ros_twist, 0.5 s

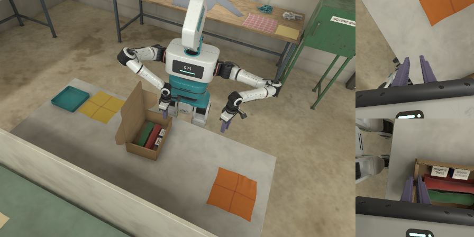R 310 -83 92, 0 1 -100, 100 -3 0, 9. L 388 323 227, 0 0 -100, 91 -42 0, 30. Base. Camera 1344 238 1327, -64 -14 -75, -30 95 7

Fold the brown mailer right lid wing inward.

right_twist: {linear: {x: -0.014, y: 0.030, z: 0.000}, angular: {x: -0.01, y: 0.00, z: -0.19}}
right_gripper: {position: 0.007}
left_twist: {linear: {x: 0.000, y: 0.000, z: 0.000}, angular: {x: 0.00, y: 0.00, z: 0.00}}
left_gripper: {position: 0.030}
cmd_vel: {linear: {x: 0.000, y: 0.000}, angular: {z: 0.000}}
